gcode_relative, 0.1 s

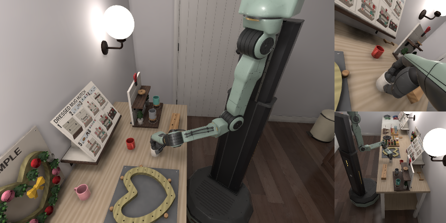R 386 -318 68, -5 -17 -98, -25 -95 18, 17, tips 20 38 149, 31 74 150, 8 74 150, -13 49 80. Base. Camera 913 240 896, -61 -54 -58, -66 75 -1

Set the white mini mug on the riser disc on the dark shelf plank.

G91 G1 X0.1 Y0.0 Z-3.0 A0.0 B0.0 C0.0 S7.8
M100 (thumb) 0.0 1.5 0.0
M100 (index) 0.0 -2.0 0.0
M100 (middle) 0.0 -1.6 0.0
